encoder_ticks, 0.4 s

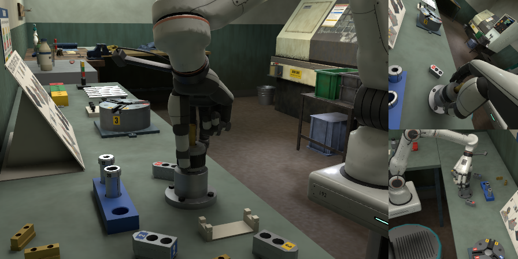R joints 3 19 96 -62 112 103, 516 -133 97, 0 1 -100, -74 -67 0, 66, tips 21 23 177, 33 110 178, 9 111 178, -14 57 89, -31 57 82. Torso joints 441. Camera 918 501 364, -52 -81 -27, -84 54 1
2085,2268,3145,1347,3325,3222,66,21,23,177,33,110,178,9,111,178,-14,57,89,-31,57,82,441

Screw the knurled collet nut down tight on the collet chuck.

2045,2089,3375,1325,2950,3040,66,21,23,177,33,110,178,9,111,178,-14,57,94,-30,56,85,441
